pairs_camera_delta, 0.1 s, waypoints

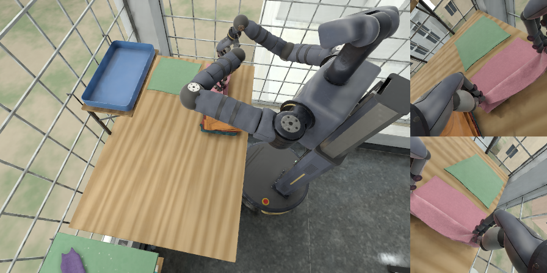R 117 -434 1177, 25 47 84, -96 0 29, 0, tips 14 38 125, 22 52 126, 5 52 126, -13 47 122, -28 49 109. L 89 -266 1091, 25 49 83, 94 7 -33, 0, tips 12 -47 123, 22 -46 124, 2 -54 128, -12 -47 122, -28 -49 110. Base. Camera 934, -2 -46 -89

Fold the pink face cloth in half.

R: position x=-27 y=+1 z=+11 rotation rx=-0.5 ry=+7.4 rz=+5.6 grip=+1 thumb thumb_x=+5 thumb_y=+35 thumb_z=-18 index index_x=-3 index_y=-19 index_z=-10 middle middle_x=+0 middle_y=-11 middle_z=-5 ring ring_x=+0 ring_y=+0 ring_z=+0 little little_x=+0 little_y=+0 little_z=+0 | L: position x=-27 y=+1 z=+10 rotation rx=-0.7 ry=-0.3 rz=-9.4 grip=+1 thumb thumb_x=+7 thumb_y=-28 thumb_z=-16 index index_x=-3 index_y=+16 index_z=-9 middle middle_x=+2 middle_y=+15 middle_z=-8 ring ring_x=+0 ring_y=+0 ring_z=+0 little little_x=+0 little_y=-1 little_z=+0
